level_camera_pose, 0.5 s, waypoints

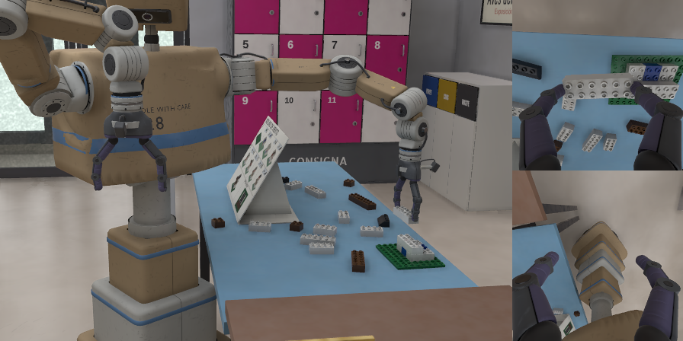R -243 334 1197, 0 100 0, -100 0 3, 110, tips 0 -63 146, 0 63 146. L 426 536 1683, 0 100 0, 23 0 -97, 88, tips 0 53 146, 0 -51 147. Base. Camera 629, 0 24 97, 100 -1 0
R439583549500600500400500503110t500500500i500500500 L607634671500600500523500403088t500500500i500500500 B500500500

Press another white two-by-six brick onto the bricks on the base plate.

L607634671500600500523500403074t500460493i500556484 B553461460
